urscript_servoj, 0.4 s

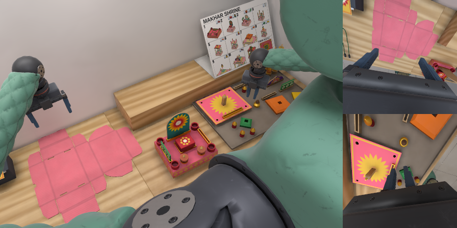R joints 14 66 -38 106 61 -77 92, 597 -514 123, 0 0 -100, -88 -48 0, 21. L joints 50 44 -51 96 63 -101 40, 809 301 318, 0 0 -100, 0 -100 0, 110. Torso joints 945. Base. Camera 7 294 1043, 57 -35 -74, -56 -83 -4
servoj([0.2462, 1.1538, -0.6608, 1.8499, 1.0581, -1.3368, 1.6033]) # right
rq_move(207) # right
servoj([0.8801, 0.7646, -0.8885, 1.6830, 1.1014, -1.7619, 0.7025]) # left
rq_move(0) # left
set_torso([0.945])
set_base([0.000, 0.000, 0.0000])

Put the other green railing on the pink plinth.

servoj([0.1837, 1.2223, -0.5941, 1.7180, 1.1464, -1.2491, 1.6319]) # right
servoj([0.8801, 0.7648, -0.8883, 1.6821, 1.1017, -1.7615, 0.7015]) # left
set_base([0.000, 0.000, 0.0003])
